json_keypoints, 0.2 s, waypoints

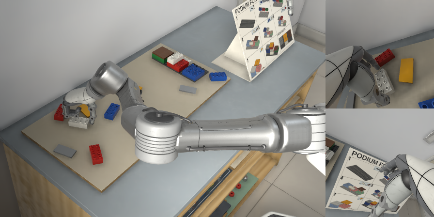R 610 -176 299, 0 0 -100, 100 0 0, 104, tips 9 -10 133, 25 112 135, 7 113 135, -11 113 131. L 640 618 41, 0 0 -100, -67 -75 0, 47, tips 12 -8 134, 16 -94 135, 7 -47 80, -11 -44 71. Base. Camera -295 985 979, 60 -45 -66, -54 -84 9
{"right": {"points": [610.4, -175.5, 419.2, 548.3, -175.7, 299.4, 672.0, -175.7, 299.1], "thumb": [8.8, -10.0, 133.1], "index": [24.9, 112.2, 134.9], "middle": [6.5, 112.7, 135.3], "ring": [-11.4, 113.1, 131.3]}, "left": {"points": [640.2, 617.9, 161.1, 618.0, 593.4, 41.0, 662.5, 643.1, 41.2], "thumb": [11.6, -7.8, 134.1], "index": [16.1, -94.3, 135.3], "middle": [6.8, -47.1, 80.3], "ring": [-10.6, -43.6, 71.2]}, "base": [0.0, 0.0, 0.000]}

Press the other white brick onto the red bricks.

{"right": {"points": [610.1, -175.9, 419.3, 548.0, -176.0, 299.4, 671.7, -176.0, 299.2]}, "left": {"points": [640.3, 618.2, 156.5, 618.4, 593.7, 36.4, 662.6, 643.4, 36.7], "thumb": [11.0, -7.9, 134.1], "index": [16.2, -93.8, 135.2], "middle": [6.8, -47.0, 80.3], "ring": [-10.6, -43.6, 71.3]}, "base": [-0.1, 0.0, 0.000]}
